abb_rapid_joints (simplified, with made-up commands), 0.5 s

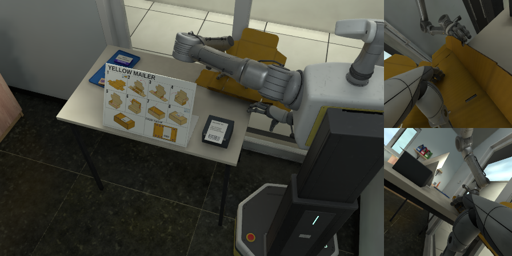R joints 33 17 -99 97 -53 -32 92, 309 222 764, 21 54 -81, 30 75 58, 104, tips 7 -26 126, 25 128 124, 7 130 123, -10 127 122. L joints 55 74 -82 96 126 -49 -95, 521 371 795, 10 -1 -99, 23 97 1, 104, tips 7 26 126, 24 -131 122, 7 -130 122, -11 -130 121. Torso joints 746. Base. Camera -787 406 2090, 61 8 -79, 12 -99 -1
T_ROB_R: MoveAbsJ [33.5,17.0,-98.6,96.7,-52.7,-31.7,92.3], v10, fine, tool0;
T_ROB_R: g_MoveTo 103.7;
T_ROB_R: Set_thumb [6.8,-26.3,125.8];
T_ROB_R: Set_index [25.1,128.3,123.7];
T_ROB_R: Set_middle [6.7,129.6,123.2];
T_ROB_R: Set_ring [-10.1,127.1,122.0];
T_ROB_L: MoveAbsJ [54.7,74.0,-81.7,96.4,126.3,-48.7,-95.5], v10, fine, tool0;
T_ROB_L: g_MoveTo 103.7;
T_ROB_L: Set_thumb [6.9,25.8,126.0];
T_ROB_L: Set_index [24.5,-131.3,122.5];
T_ROB_L: Set_middle [6.7,-129.6,121.7];
T_ROB_L: Set_ring [-11.1,-129.7,120.6];
Set_torso [746.3];
Set_base [0.0,0.0,0.0];

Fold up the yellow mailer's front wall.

T_ROB_R: MoveAbsJ [47.6,13.2,-102.8,108.3,-20.3,-52.2,79.0], v150, fine, tool0;
T_ROB_R: Set_thumb [6.6,-24.2,126.6];
T_ROB_R: Set_index [25.2,125.0,127.4];
T_ROB_R: Set_middle [6.6,124.9,127.8];
T_ROB_R: Set_ring [-11.4,125.3,124.3];
T_ROB_L: MoveAbsJ [54.7,72.9,-83.3,96.3,123.9,-47.2,-93.8], v20, fine, tool0;
T_ROB_L: Set_thumb [5.9,11.4,131.2];
T_ROB_L: Set_index [24.5,-121.6,127.3];
T_ROB_L: Set_middle [6.7,-127.9,123.5];
T_ROB_L: Set_ring [-11.3,-129.4,120.6];
Set_torso [745.0];
Set_base [0.1,0.1,0.0];
